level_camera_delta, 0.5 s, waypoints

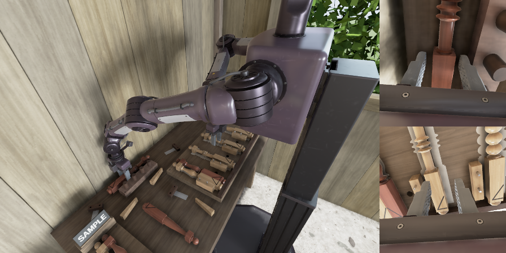R 96 609 706, 0 100 0, 67 0 74, 34. L -367 721 599, 1 100 0, 83 -1 -56, 47. Base. Camera 1546, -4 59 81, 100 6 0

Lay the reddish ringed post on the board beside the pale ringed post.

R514501613500567500513 L501505502500500500461 B500500500
